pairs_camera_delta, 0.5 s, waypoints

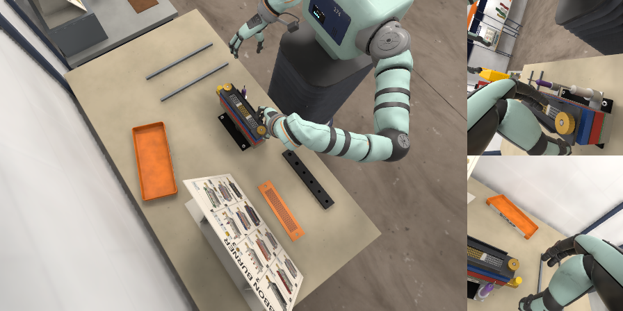R 41 -314 805, -2 41 91, -97 22 -12, 58, tips 13 4 104, 18 74 105, 3 75 105. L 91 -90 838, -30 34 89, 15 94 -31, 58, tips 13 -4 104, 18 -74 105, 4 -75 105. Base. Camera 940, 2 -32 -95

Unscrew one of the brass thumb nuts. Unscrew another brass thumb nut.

R: position x=-40 y=+46 z=+50 rotation rx=-8.0 ry=+6.6 rz=+18.6 grip=-34 thumb thumb_x=+1 thumb_y=+25 thumb_z=-2 index index_x=+0 index_y=-19 index_z=-1 middle middle_x=+0 middle_y=-14 middle_z=-1 | L: position x=+1 y=-1 z=+0 rotation rx=+0.0 ry=-0.1 rz=+0.1 grip=-35 thumb thumb_x=+1 thumb_y=-25 thumb_z=-3 index index_x=+0 index_y=+19 index_z=-2 middle middle_x=+0 middle_y=+14 middle_z=-1 | base forward=+0 left=+0 turn_left=+0.0
